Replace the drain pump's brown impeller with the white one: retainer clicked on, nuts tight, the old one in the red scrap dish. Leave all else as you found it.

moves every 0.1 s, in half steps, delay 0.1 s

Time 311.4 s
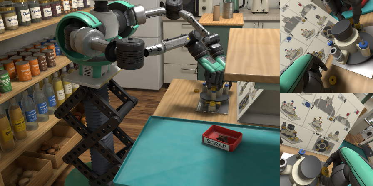C523 R569614530500600500578500437012t511527624i515564625m507544567r490541559l478540554e487562486 L589627565500600499445501583030t515484624i515422625m507456574r490460567l479461560e541549657

Rt500498500i500502500
Rt500497500i500502500
hold
Rt502499500i500502500m500500502r500500502l500500502
Rt503500500m500500505r500500503l500499504
Rt503500500i499502500m500500505r500500504
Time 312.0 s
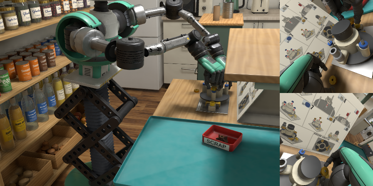C523 R569614530500600500578500437016t512524624i516567625m507543569r491541561l478540556e487562486 L589627565500600499445501583030t515484624i515422625m507456574r490460567l479461560e541549657

Rm500499503r499501503l501499503
Rt502500500m499500502r500500502
R500496500t501496501i500504501m499500502r500500502l500500502 L500502500t500497500i500502500
R500482500t501495501i500506501l500500501 L498520502t500492500i500508500
R498462498i500505500r500500502 L498536502502500500500t500488500i500512500
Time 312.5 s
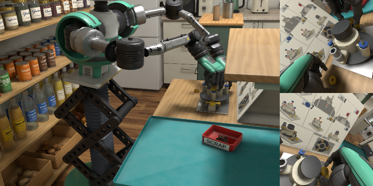C523 R569614530500600500578500437020t515522624i515571626m506543574r490541565l479539559e487562486 L589627565500600499445501583028t515483624i515423625m507456574r490460567l479461560e541549657

R492448487502494500500r500499501 L498532502t500489500i500511500
R482446469500488500500 L500514500t500496500i500505500
R465466439500486500500e444480449 L498504500t500496499i500505499m500500499r500500499l500500499
R452488413500486500500 Lt500491497i501510497m500500497r500500497l500500497
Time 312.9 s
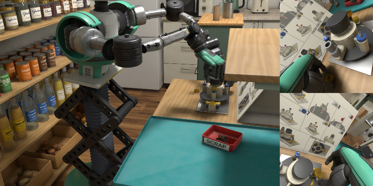C523 R567604525501600500581499441024t515520625i515575625m506543574r490540566l479539559e481558480 L589632565500600500445500583012t515472624i515435625m507456574r490460567l479461560e542551656

R446506400500482500500 Lt501486496i502514496l501500497
R446514400500480500500 Lm500500497r500500497
R448518403500480502500 Lm500500497r500500497l501499498
R448518403500482502500e398500461 Lm500500497r500500497l500500498
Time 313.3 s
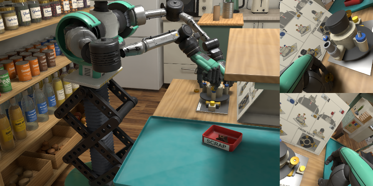C523 R556606505501600500588499452024t515519625i515575625m506543574r490540566l479539559e460559467 L589633565500600500445500583009t515471624i515437625m507456571r490460563l479461557e542551656

R446518402500482500500 Lm500500497r500500497l500500498
R446518402500482500500 L500496500m500500497r500500497l500500498
R448518403500482500500 L500478500
R451516409500484502500 L500456500500498500500m500500497r500499497l500499498
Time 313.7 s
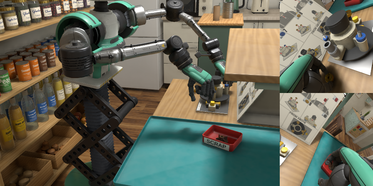C523 R546610485500600500593500464024t515519625i515575625m506543574r490540566l479539559e440559462 L589632565500600500445500583009t515471624i515437625m507456567r490460559l479460554e542551656

R459512426500488502500 L500430496500496500500
R472510450500492500500 L499412492500496500500m500500497l500499498e493460505
R485504474 L498404484500494500500m500499498r499499499e492454499
R495502491500498500500 L496406471500494500500e496458485
